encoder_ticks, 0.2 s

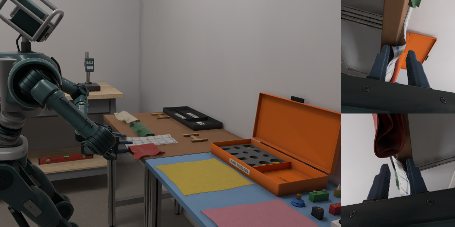R joints 48 31 -107 108 -46 -75 19, 452 -45 4, 96 25 -14, -14 -2 -99, 28. L joints 62 30 -124 110 -42 -81 30, 453 61 8, 95 -28 -13, 13 -4 99, 28. Torso joints 366. Base. Camera 11 -1525 526, 39 89 -23, 92 -39 3
2592,2405,831,3279,1523,1193,2270,28,2753,2387,638,3297,1571,1121,2390,28,366,0,0,2048

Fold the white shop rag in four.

2591,2408,830,3288,1522,1188,2266,25,2752,2388,638,3305,1570,1116,2384,24,366,0,0,2048
